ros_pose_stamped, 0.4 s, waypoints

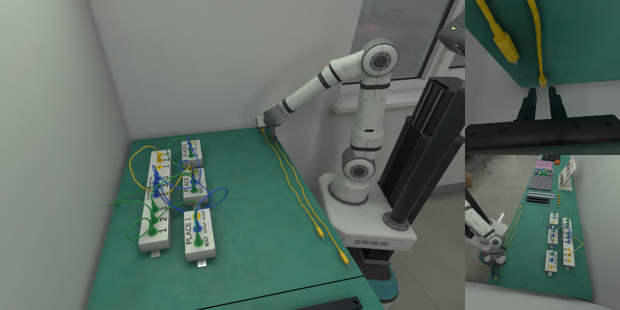R 434 -238 835, 21 -71 -67, 96 28 0, 20. Base. Camera 471 822 1424, 9 -81 -59, -99 -10 -1
pose: {position: {x: 0.4340, y: -0.2376, z: 0.8346}, orientation: {x: 0.546, y: 0.732, z: -0.246, w: 0.325}}
gripper: {position: 0.0195}
base: {forward: 0.0000, left: 0.0000, turn_left: 0.000}

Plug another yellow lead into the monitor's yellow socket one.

pose: {position: {x: 0.4348, y: -0.2365, z: 0.8163}, orientation: {x: 0.548, y: 0.733, z: -0.243, w: 0.322}}
